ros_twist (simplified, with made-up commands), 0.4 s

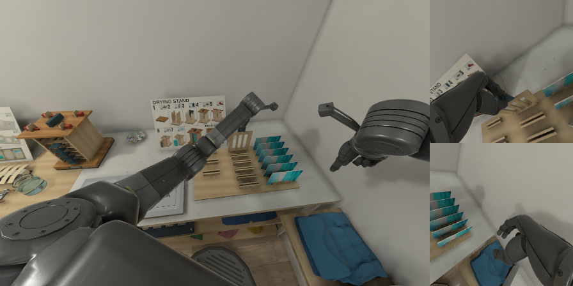R 439 -207 322, 0 0 -100, 83 -56 0, 34, tips 15 22 125, 23 71 125, 6 71 126, -10 40 66, -21 39 60. L 643 127 194, 0 0 -100, -86 -50 0, 0, tips 14 -37 125, 23 -51 126, 5 -52 124, -10 -40 60, -21 -40 54. Base. Head 23 46. Camera 67 30 668, 64 27 -72, 39 -92 0

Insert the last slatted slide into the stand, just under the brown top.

right_twist: {linear: {x: 0.000, y: 0.000, z: 0.000}, angular: {x: 0.00, y: 0.00, z: 0.00}}
right_gripper: {position: 0.034}
right_thumb: {thumb_x: 0.000, thumb_y: 0.000, thumb_z: 0.000}
right_index: {index_x: 0.000, index_y: 0.000, index_z: 0.000}
right_middle: {middle_x: 0.000, middle_y: 0.000, middle_z: 0.000}
right_ring: {ring_x: 0.000, ring_y: 0.000, ring_z: 0.000}
right_little: {little_x: 0.000, little_y: 0.000, little_z: 0.000}
left_twist: {linear: {x: 0.000, y: 0.001, z: 0.091}, angular: {x: 0.00, y: 0.00, z: 0.00}}
left_gripper: {position: 0.000}
left_thumb: {thumb_x: 0.000, thumb_y: 0.000, thumb_z: 0.000}
left_index: {index_x: 0.000, index_y: 0.000, index_z: 0.000}
left_middle: {middle_x: 0.000, middle_y: 0.000, middle_z: 0.000}
left_ring: {ring_x: 0.000, ring_y: -0.001, ring_z: -0.003}
left_little: {little_x: 0.000, little_y: -0.002, little_z: -0.003}
cmd_vel: {linear: {x: 0.000, y: 0.000}, angular: {z: 0.000}}
head: {pan: 0.00, tilt: 0.00}
